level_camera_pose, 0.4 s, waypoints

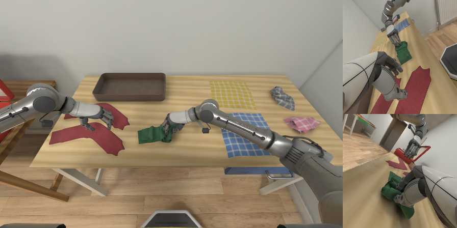R -10 613 396, -34 94 1, -94 -34 1, 7, tips 16 36 135, 25 59 136, 6 59 137, -12 53 132. L -315 535 366, -1 100 0, -96 -1 -28, 52, tips 13 -17 134, 25 -85 136, 7 -85 135, -12 -85 131. Base. Head 0 50. Camera 1468, 0 77 64, 100 0 0
R497653349466594501406466501007t500500500i500500500m500500500r500500500 L421634341499600500404499472052t500500500i500500500m500500500r500500500 B500500500 E500500

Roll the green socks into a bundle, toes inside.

R495649349493600500400493496000t502519494i498489496m500494496r500498499 L421634341499600501404499472052t500501500i500501499m499501500r500500501
